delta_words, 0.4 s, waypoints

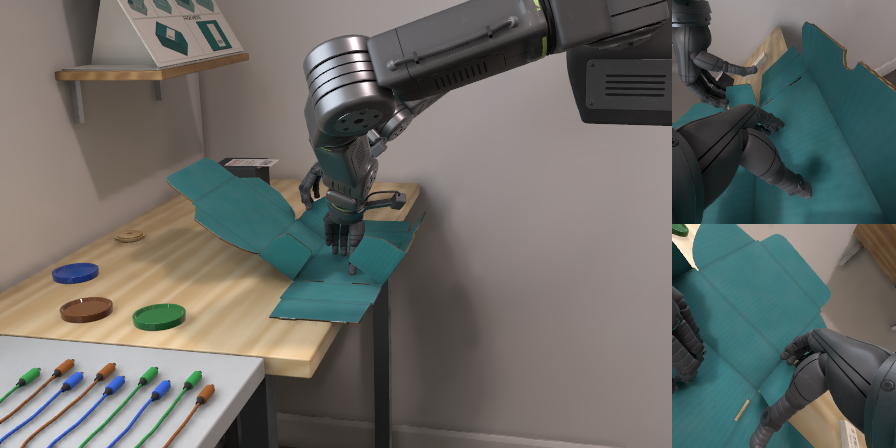R -29 369 1407, -11 99 1, -99 -11 11, 81, tips 13 -28 91, 17 70 105, 3 70 105, -11 70 102, -24 61 92. L 13 428 1267, -6 100 2, 5 2 -100, 81, tips 13 8 104, 17 -87 105, 4 -89 105, -11 -91 102, -23 -87 86. Base. Camera 1221, -1 28 96, 100 3 0

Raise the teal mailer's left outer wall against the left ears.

R right 15 down 32 near 8 tipnear 1 cw 4 tipright 7 close 1t500500500m500500500r500500500l500500500 L down 7 near 2 tipnear 1 close 1t500501500i500499499m499500500l500500500 B500500500
